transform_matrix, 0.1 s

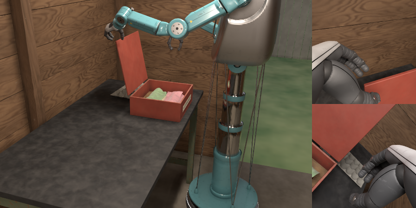R 414 -228 1136, 2 0 -100, 100 0 2, 34, tips 15 22 124, 21 72 125, 4 71 125. L 654 152 1261, -1 -65 -76, -100 1 0, 45, tips 15 -17 124, 21 -77 126, 4 -77 126. Base. Camera -65 1771 1618, 27 -88 -39, -96 -29 1
right matrix: -0.002 1.000 0.020 0.414 1.000 0.002 0.001 -0.228 0.001 0.020 -1.000 1.136; gripper: 0.034; thumb: 0.015 0.022 0.124; index: 0.021 0.072 0.125; middle: 0.004 0.071 0.125
left matrix: -0.007 -1.000 -0.010 0.654 -0.764 0.011 -0.646 0.152 0.646 0.003 -0.764 1.261; gripper: 0.045; thumb: 0.015 -0.017 0.124; index: 0.021 -0.077 0.126; middle: 0.004 -0.077 0.126
base: 0.000 0.000 0.000

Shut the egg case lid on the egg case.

right matrix: 0.006 1.000 0.006 0.412 1.000 -0.006 0.002 -0.240 0.002 0.006 -1.000 1.137; index: 0.021 0.072 0.126
left matrix: -0.006 -1.000 -0.006 0.657 -0.765 0.008 -0.644 0.141 0.644 0.000 -0.765 1.248; middle: 0.004 -0.076 0.125
